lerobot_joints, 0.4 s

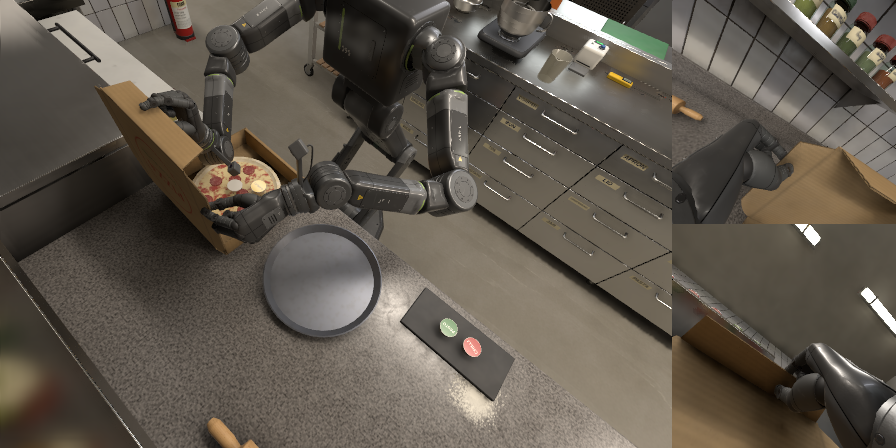R joints 72 8 -94 56 -85 -90 134, 641 -20 330, 87 3 50, -50 -2 87, 0, tips 16 43 123, 16 61 124, 7 45 63, -10 43 56, -22 42 51. L joints 58 46 -46 93 47 -33 99, 657 186 263, 46 -84 -29, -88 -48 0, 0, tips 15 -40 124, 17 -52 125, 6 -44 66, -10 -40 59, -22 -40 53. Torso joints 338. Base. Camera 756 532 765, -43 -30 -85, -71 69 12
{"right_j1.pos": 71.8, "right_j2.pos": 8.4, "right_j3.pos": -94.2, "right_j4.pos": 56.4, "right_j5.pos": -85.0, "right_j6.pos": -90.2, "right_j7.pos": 134.3, "right_grip.pos": 0, "right_thumb_x.pos": 15.9, "right_thumb_y.pos": 43.0, "right_thumb_z.pos": 123.4, "right_index_x.pos": 16.2, "right_index_y.pos": 60.8, "right_index_z.pos": 124.3, "right_middle_x.pos": 6.7, "right_middle_y.pos": 44.7, "right_middle_z.pos": 62.6, "right_ring_x.pos": -9.8, "right_ring_y.pos": 42.8, "right_ring_z.pos": 55.7, "right_little_x.pos": -21.6, "right_little_y.pos": 41.5, "right_little_z.pos": 51.1, "left_j1.pos": 57.6, "left_j2.pos": 45.9, "left_j3.pos": -46.1, "left_j4.pos": 92.5, "left_j5.pos": 47.0, "left_j6.pos": -33.4, "left_j7.pos": 99.0, "left_grip.pos": 0, "left_thumb_x.pos": 14.7, "left_thumb_y.pos": -40.3, "left_thumb_z.pos": 123.7, "left_index_x.pos": 16.7, "left_index_y.pos": -52.0, "left_index_z.pos": 125.2, "left_middle_x.pos": 6.0, "left_middle_y.pos": -44.1, "left_middle_z.pos": 66.3, "left_ring_x.pos": -10.1, "left_ring_y.pos": -40.2, "left_ring_z.pos": 59.0, "left_little_x.pos": -21.5, "left_little_y.pos": -40.0, "left_little_z.pos": 53.4, "t1.pos": 338.0, "forward.pos": 0.0, "left.pos": 0.0, "turn_left.pos": 0.0}

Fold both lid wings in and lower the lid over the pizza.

{"right_j1.pos": 71.8, "right_j2.pos": 8.3, "right_j3.pos": -94.3, "right_j4.pos": 56.1, "right_j5.pos": -85.2, "right_j6.pos": -90.4, "right_j7.pos": 134.6, "right_grip.pos": 8, "right_thumb_x.pos": 15.9, "right_thumb_y.pos": 28.5, "right_thumb_z.pos": 123.1, "right_index_x.pos": 16.2, "right_index_y.pos": 70.5, "right_index_z.pos": 124.3, "right_middle_x.pos": 6.6, "right_middle_y.pos": 43.7, "right_middle_z.pos": 66.6, "right_ring_x.pos": -9.8, "right_ring_y.pos": 41.8, "right_ring_z.pos": 57.7, "right_little_x.pos": -21.6, "right_little_y.pos": 40.5, "right_little_z.pos": 53.1, "left_j1.pos": 57.5, "left_j2.pos": 45.9, "left_j3.pos": -46.0, "left_j4.pos": 92.6, "left_j5.pos": 46.7, "left_j6.pos": -33.4, "left_j7.pos": 99.2, "left_grip.pos": 0, "left_thumb_x.pos": 18.9, "left_thumb_y.pos": -68.8, "left_thumb_z.pos": 109.7, "left_index_x.pos": 22.3, "left_index_y.pos": -24.0, "left_index_z.pos": 109.7, "left_middle_x.pos": 6.0, "left_middle_y.pos": -44.1, "left_middle_z.pos": 63.3, "left_ring_x.pos": -10.1, "left_ring_y.pos": -41.0, "left_ring_z.pos": 57.5, "left_little_x.pos": -21.5, "left_little_y.pos": -41.0, "left_little_z.pos": 51.4, "t1.pos": 338.0, "forward.pos": 0.0, "left.pos": 0.0, "turn_left.pos": 0.0}
